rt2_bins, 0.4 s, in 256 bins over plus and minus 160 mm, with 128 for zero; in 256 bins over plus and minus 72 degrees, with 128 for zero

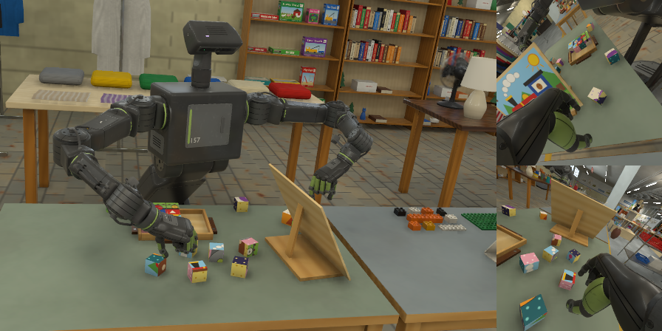R 501 -288 94, -19 26 -95, 32 93 19, 34, tips 15 13 125, 15 80 125, 6 44 74, -10 40 66, -21 39 59. L 365 293 105, -1 0 -100, 9 100 0, 34, tips 15 -13 124, 15 -80 125, 6 -44 74, -10 -40 66, -21 -39 59. Base. Camera 1544 -841 742, -77 54 -33, 54 83 11

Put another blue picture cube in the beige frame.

0 87 154 122 129 161 99 164 128 128 128 128 128 128 128 128 128 128 128 128 128 128 128 128 128 128 128 128 128 165 128 128 128 128 128 128 128 128 128 128 128 128 128 128 128 128 128 128
